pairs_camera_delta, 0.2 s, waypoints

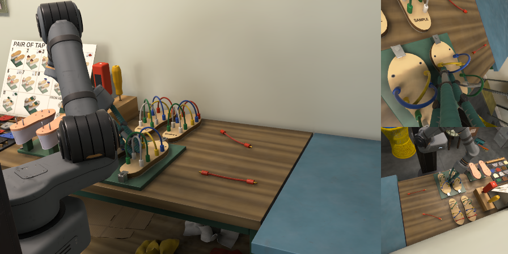R -157 58 1319, 65 72 24, 76 -58 -30, 20. Base. Camera 598, -6 -92 -39

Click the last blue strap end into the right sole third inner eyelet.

position x=-2 y=-13 z=-6 rotation rx=+0.0 ry=+0.0 rz=-0.1 grip=+1 | base forward=+0 left=+0 turn_left=+0.0
